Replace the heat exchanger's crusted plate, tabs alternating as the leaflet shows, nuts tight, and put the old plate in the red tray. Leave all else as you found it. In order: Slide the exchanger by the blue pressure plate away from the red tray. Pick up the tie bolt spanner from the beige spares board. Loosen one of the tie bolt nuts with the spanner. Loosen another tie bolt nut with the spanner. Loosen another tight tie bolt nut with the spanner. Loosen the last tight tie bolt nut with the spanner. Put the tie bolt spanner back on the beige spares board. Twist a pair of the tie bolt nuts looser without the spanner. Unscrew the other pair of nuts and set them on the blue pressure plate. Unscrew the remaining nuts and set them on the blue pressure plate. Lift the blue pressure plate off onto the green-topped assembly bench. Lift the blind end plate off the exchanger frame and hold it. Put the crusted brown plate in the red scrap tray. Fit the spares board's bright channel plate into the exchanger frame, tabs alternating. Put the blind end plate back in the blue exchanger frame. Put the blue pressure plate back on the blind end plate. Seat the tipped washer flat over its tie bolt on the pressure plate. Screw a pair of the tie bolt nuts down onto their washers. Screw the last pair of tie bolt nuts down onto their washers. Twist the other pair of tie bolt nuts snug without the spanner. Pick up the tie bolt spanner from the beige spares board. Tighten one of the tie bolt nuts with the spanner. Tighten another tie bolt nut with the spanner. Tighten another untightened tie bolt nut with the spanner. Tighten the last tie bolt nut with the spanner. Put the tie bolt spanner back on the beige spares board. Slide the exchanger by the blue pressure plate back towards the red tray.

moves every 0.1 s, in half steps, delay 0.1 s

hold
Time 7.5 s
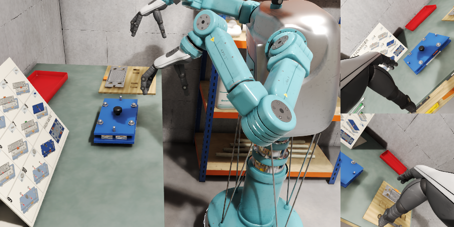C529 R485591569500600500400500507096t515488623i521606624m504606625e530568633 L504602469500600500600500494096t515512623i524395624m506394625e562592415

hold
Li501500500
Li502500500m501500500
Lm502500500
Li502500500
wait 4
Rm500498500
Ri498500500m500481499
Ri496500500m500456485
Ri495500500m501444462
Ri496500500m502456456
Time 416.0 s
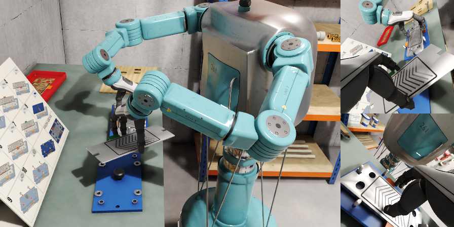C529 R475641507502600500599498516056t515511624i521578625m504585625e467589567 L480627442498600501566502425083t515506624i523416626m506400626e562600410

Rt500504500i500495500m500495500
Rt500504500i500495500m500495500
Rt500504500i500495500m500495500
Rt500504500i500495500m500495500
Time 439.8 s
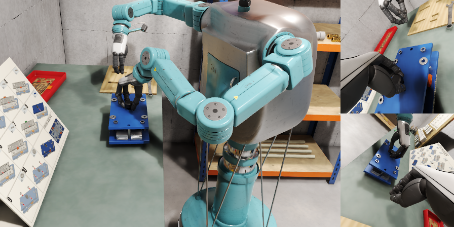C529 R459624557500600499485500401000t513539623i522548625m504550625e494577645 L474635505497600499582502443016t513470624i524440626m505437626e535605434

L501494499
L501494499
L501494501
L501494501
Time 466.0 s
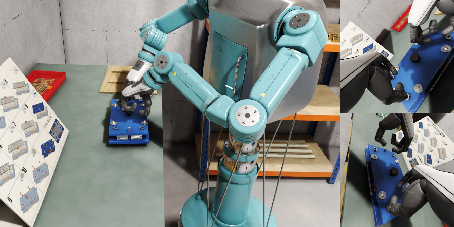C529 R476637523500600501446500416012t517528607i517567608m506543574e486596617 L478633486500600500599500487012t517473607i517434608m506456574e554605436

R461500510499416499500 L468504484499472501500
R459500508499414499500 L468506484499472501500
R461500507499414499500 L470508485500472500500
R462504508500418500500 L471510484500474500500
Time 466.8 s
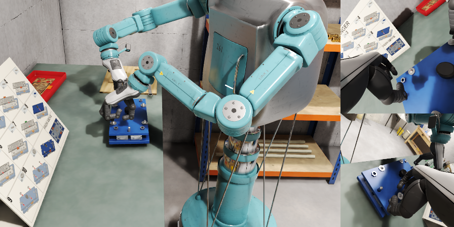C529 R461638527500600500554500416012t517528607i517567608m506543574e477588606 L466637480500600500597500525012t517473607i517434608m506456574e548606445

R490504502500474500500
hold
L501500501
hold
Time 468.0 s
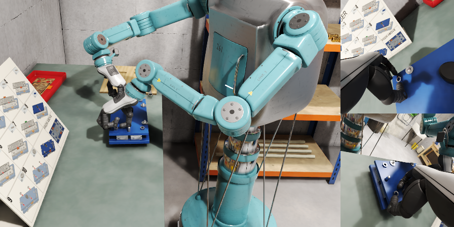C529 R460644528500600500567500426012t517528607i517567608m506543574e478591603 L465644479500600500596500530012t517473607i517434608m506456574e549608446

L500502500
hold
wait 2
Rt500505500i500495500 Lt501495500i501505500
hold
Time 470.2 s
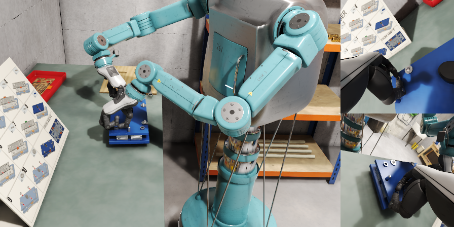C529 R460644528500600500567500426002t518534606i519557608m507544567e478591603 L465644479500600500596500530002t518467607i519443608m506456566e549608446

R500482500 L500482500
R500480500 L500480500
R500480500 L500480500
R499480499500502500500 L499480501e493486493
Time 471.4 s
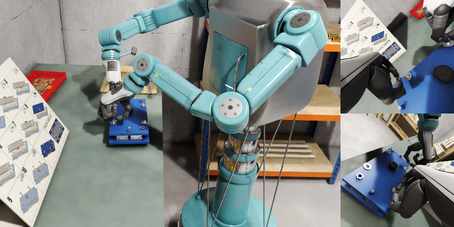C529 R459638523500600500500500400002t518534606i519557608m507544565e481589614 L463638484500600500600500508002t518467607i519443608m506456565e547604445

R497502483500570500500 L495502514500520500500
R498504484500566500500 L496504513501518501500
R497504486500562500500 L495504511501518501500
R495504490499554501500 L496504507500516500500
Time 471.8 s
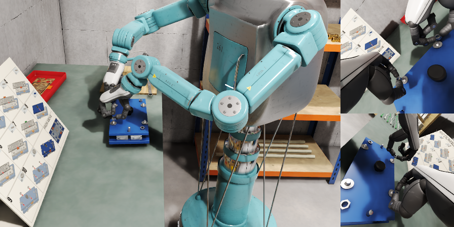C529 R458639520500600500454500411002t518534606i519557608m507544565e482593613 L462639487500600500600500495002t518467607i519443608m506456565e546604444

R497502494499532501500 L497502506
R499500499500512500500
R500500500
hold
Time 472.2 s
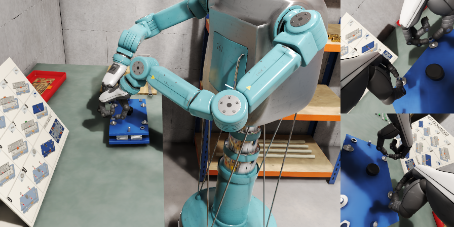C529 R458639519500600500442500419002t518534606i519557608m507544565e482595611 L462639487500600500600500491002t518467607i519443608m506456565e546603445

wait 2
R501504499 L500506500
R501510499 L500510500
R501510499 L499510501
R503508500 L499506501
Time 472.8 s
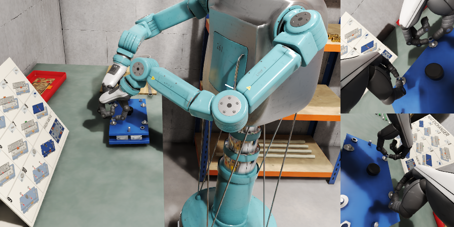C529 R458640519500600500442500419002t518534606i519557608m507544565e483595611 L462641487500600500600500491002t518467607i519443608m506456565e546604445

R501506501 L500506500
R500506500
L500504497
R500504500 L500504500
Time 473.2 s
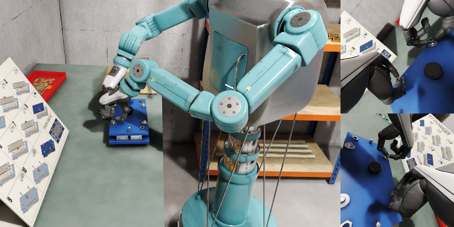C529 R458642519500600500442500419002t518534606i519557608m507544565e483596611 L462641487500600500600500491002t518466606i519443608m506456565e546604445

L500504500
R500504500
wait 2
R500504500500534500500 L500504500500534500500
R501504501500568500500 L499506501500568500500
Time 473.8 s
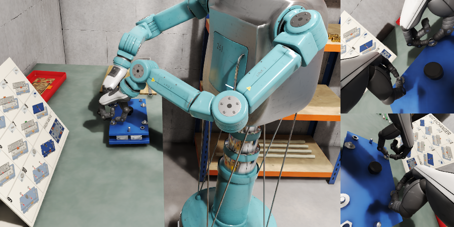C529 R458642519500600500440500420002t518534606i519558608m507544565e483597610 L462642487500600500599500489002t518466606i519443608m506456565e546603444

R501502501500586500500 L499504501500586500500
R501502501500586500500e508538439 L499504501500588500500
R501502501500586500500 L499504501500586500500
R501502501500588500500 L499504501500586500500
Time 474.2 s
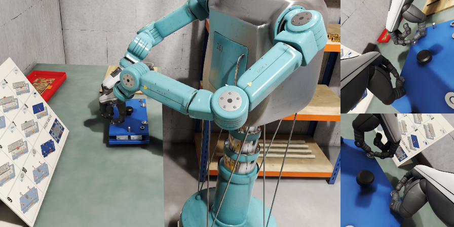C529 R458642519500600500406500465002t518534606i519558608m507544565e485605599 L461642488500600500576500435002t518466606i519443608m506456565e542597442

R501502501500588500500 L499504501500586500500
R501502501500582500500e515522420 L499502501501582501500
R501502501501554501500 L499502501501554501500
hold
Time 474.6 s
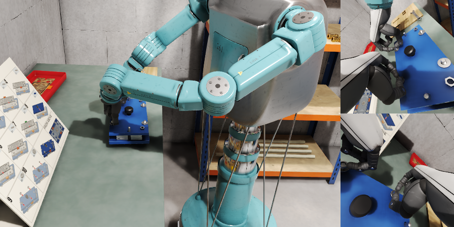C529 R458642519500600499403500523002t518534606i519558608m507544565e488610584 L461642488500600500529500404002t518467606i519443608m506456565e534590450

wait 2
Rt500501500i500498499 Lt500499499i500502499
Rt499500500i500499500 Lt500500499i500501500
Rt500499500i500501500 Lt500501500i500499500
Rt500498500i500502500 Lt500502500i500498500
Rt500497500i500503500 Lt500503501i500497500
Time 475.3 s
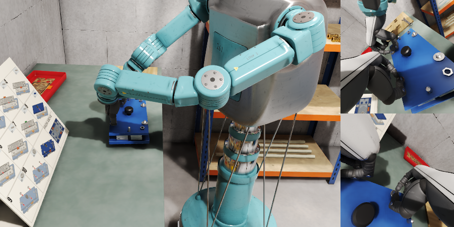C529 R459642519499600500404499527002t518533606i519559608m507544565e488610584 L461642488500600500525500403003t519467606i519442608m506456565e533590451

Rt500496500i500503500 Lt500504501i500496500
Rt500496500i499506500m500500503 Lt499505501i499494500m500500504
Rm500500506 Lt499502500m500500506
Rm500500506 Li499496500m500500506
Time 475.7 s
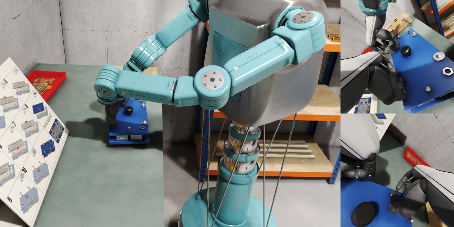C529 R459642519499600500404499527009t518529606i518563608m507543566e488610584 L461642488500600500525500403010t518472607i518437608m506456567e533590451

Rm500500506 Lm500500505
R500498500500478500500 L500498500500488500500m500500504
R500494500500440500500 L501494499500464500500
R499492501501412499500m500500501 L503492497500444500500
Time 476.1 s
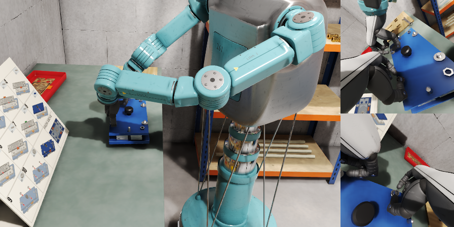C529 R458642519499600500401499516011t518528606i518566608m507543573e487608589 L461642488500600500531500405011t518472607i518434608m506457573e536592448

R499492501501402499500e482460593 L501494499500436500500
R499494499499400499500e483454588 L500496500501436499500
R499498499499400499500 L500500500501436499500
R499502499499398499500 L503502500500436500500
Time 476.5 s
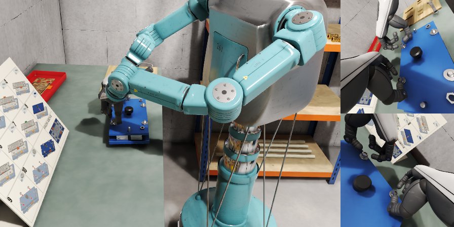C529 R458641519500600501414500449011t518528606i518566608m507543574e484600606 L461640488500600500569500428011t518472607i518434608m506456574e542596441

R499502499499398499500 L501502499500436500500
R497500497497422500500 L501502499501450501500
R496498499497460500500 L499502499501474501500
hold
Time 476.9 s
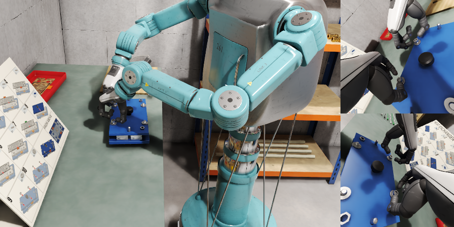C529 R458641519499600500458500409011t518528606i518566608m507543574e482593612 L462641488499600500591501459011t518472607i518434608m506456574e545600440

L500500500
hold
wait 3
L501502499
hold
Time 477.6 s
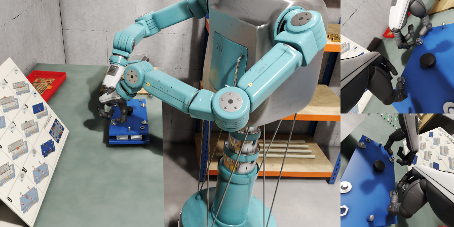C529 R458641519500600500460500408011t518528606i518566608m507543574e482593612 L462641487499600500592501460011t518472607i518434608m506456574e546600440

hold
hold
R516506504 L505504486
R526510508 L509508476
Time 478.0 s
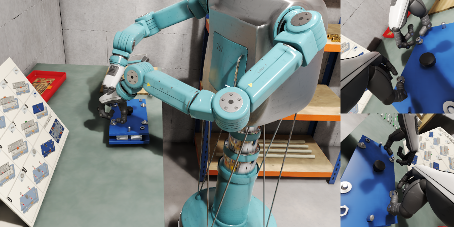C529 R459641519500600500460500408011t518528606i518566608m507543574e482594612 L462641486499600500592501460011t518472607i518434608m506456574e546600440

R502508516 L517506499
R468502517 L517502532
R458500498 L497502544
R475500477 L477502528i501503500
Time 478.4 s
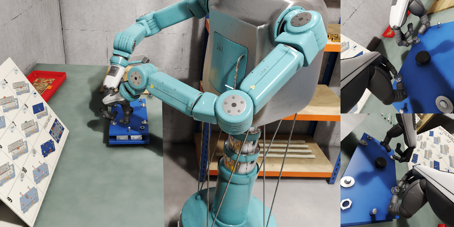C529 R456642521500600500460500408011t518528606i518566608m507543574e482593613 L464642490499600500592501460012t518472607i517433608m506456574e547601440

R509498464e489502471 L467500491i500501500
R539500473 L475500463
R544498497t501501500 L500500459500500500500
R528500520 L523500472t498498499
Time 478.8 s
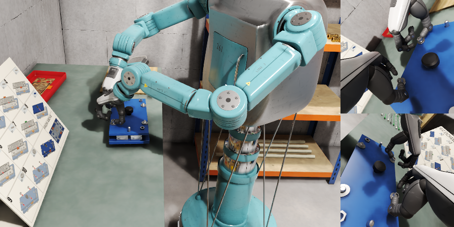C529 R461642517500600500460500408012t517528606i518566608m507543574e482594611 L460642485500600500592500460012t518473607i517434608m506456574e545600441

R488502533 L533502509
R463500528 L525498537
R459500500 L498500542
R477500475 L475502523
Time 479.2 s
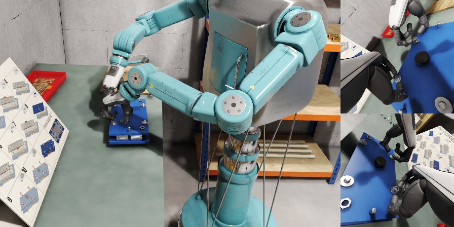C529 R456642521500600500460500408011t517528606i518566608m507543574e482592614 L464642490500600500592500460012t517472607i517434608m506456574e547601441

R512500464 L467500491
R539500473 L475500463e491482492
R545500499 L502498458
R529502519t504501500 L523500470
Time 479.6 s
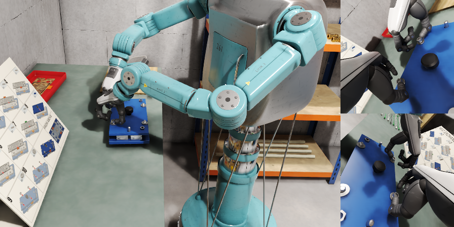C529 R461642517500600500460500408012t516528607i518566608m507543574e482594611 L460642485500600500592500460012t518473607i517434608m506456574e545599440

R488502533t501500500 L533502509
R463500528 L524500539
R459500500 L498500542
R477500475 L477502525
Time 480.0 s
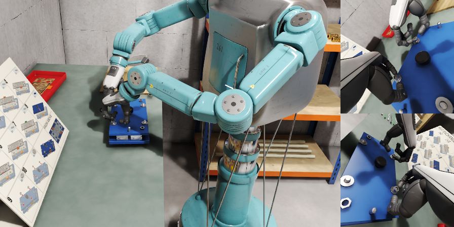C529 R456642521500600500460500408012t518528607i518566608m507543574e482593613 L464643490500600500592500460012t517472607i517434608m506456574e546601440

R512500464 L466498490
R537500472 L473500461
R544500497 L502500458
R528502520t503502499 L523502470
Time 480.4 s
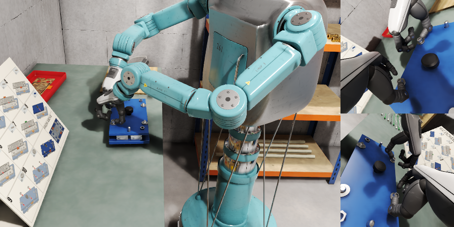C529 R460642516500600500460500408012t517527607i518566608m507543574e482595610 L460642485500600500592500460012t518473607i517434608m506456574e545599441

R490502534 L533502509
R463500528t500501500 L525498540
R459500500 L498500542
R474500475 L475502523
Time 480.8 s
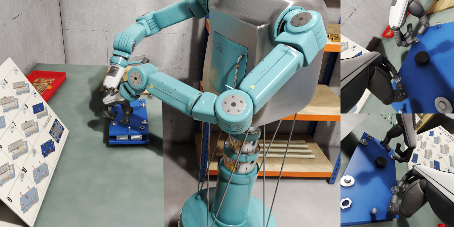C529 R456643521500600500460500408011t518529607i518566608m507543574e482593613 L464643490500600500592500460012t517472607i517434608m506456574e547601441

R510498463 L466500490
R539500473 L475500463
R544500500 L502500458
R529500519t503502499e507492528 L523500470
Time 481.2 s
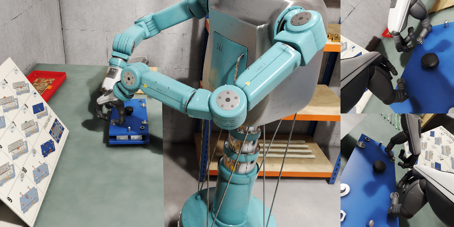C529 R460642517500600500460500408012t517528607i518566608m507543574e482595610 L460642485500600500592500460012t518473607i517434608m506456574e545600441

R491502533 L534502507
R463500528 L524498539
R459500500 L498500542
R477500475 L477502528
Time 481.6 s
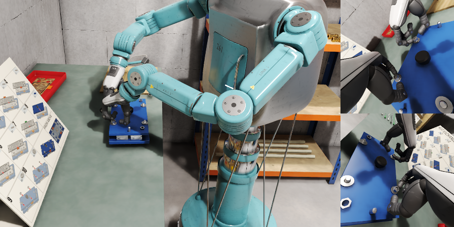C529 R456643521500600500460500408011t518529606i518566608m507543574e482592613 L464643490500600500592500460012t517472607i517434608m506456574e547601441

R512500464 L467500491
R537500475 L475500463
R545500499 L502500458
R528500520 L522500468e523498470
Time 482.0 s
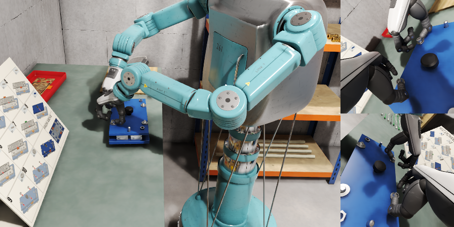C529 R461642517500600500460500408012t517528607i518566608m507543574e482594611 L460643485500600500592500460012t518473607i517434608m506456574e545600441

R490502531 L533502509
R463500528 L524498539
R459500500 L500500541
R477500475 L477502525
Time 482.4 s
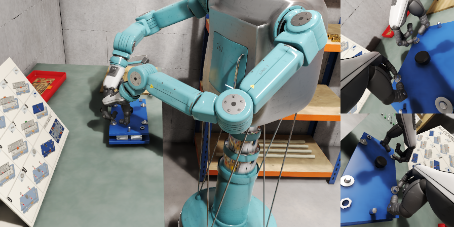C529 R456643521500600500460500408011t518528607i518566608m507543574e482592613 L464643490500600500592500460012t517472607i517434608m506456574e547601440

R512500464 L466500490
R537500475 L475500463
R544500497 L502498458
R528500520 L523500470
